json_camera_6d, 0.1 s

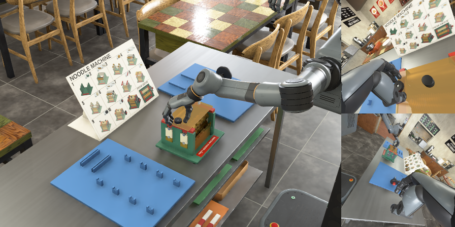R 535 -510 2107, 1 80 59, -82 35 -46, 31, tips 17 23 123, 26 70 125, 6 70 125, -15 70 121. L 30 21 1676, -1 81 58, 99 10 -12, 37, tips 17 -20 123, 26 -73 124, 6 -73 124, -15 -74 121. Base. Camera 1172, 0 -81 -59
{"right": {"position": [0.535, -0.510, 2.107], "rotation": [0.574, 0.481, -0.663, -0.819, 0.348, -0.456], "gripper": 0.031, "thumb": [0.017, 0.023, 0.123], "index": [0.026, 0.070, 0.125], "middle": [0.006, 0.070, 0.125], "ring": [-0.015, 0.070, 0.121]}, "left": {"position": [0.030, 0.021, 1.676], "rotation": [0.153, -0.574, 0.804, 0.988, 0.099, -0.118], "gripper": 0.037, "thumb": [0.017, -0.020, 0.123], "index": [0.026, -0.073, 0.124], "middle": [0.006, -0.073, 0.124], "ring": [-0.015, -0.074, 0.121]}, "base": [0.000, 0.000, 0.000]}

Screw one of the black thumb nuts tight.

{"right": {"position": [0.535, -0.510, 2.108], "rotation": [0.574, 0.481, -0.663, -0.819, 0.348, -0.456], "gripper": 0.031, "thumb": [0.017, 0.023, 0.123], "index": [0.026, 0.071, 0.124], "middle": [0.006, 0.070, 0.125], "ring": [-0.015, 0.070, 0.121]}, "left": {"position": [0.029, 0.021, 1.676], "rotation": [-0.279, -0.562, 0.779, 0.960, -0.156, 0.232], "gripper": 0.036, "thumb": [0.017, -0.020, 0.123], "index": [0.026, -0.073, 0.124], "middle": [0.006, -0.073, 0.124], "ring": [-0.015, -0.074, 0.121]}, "base": [0.000, 0.000, 0.000]}
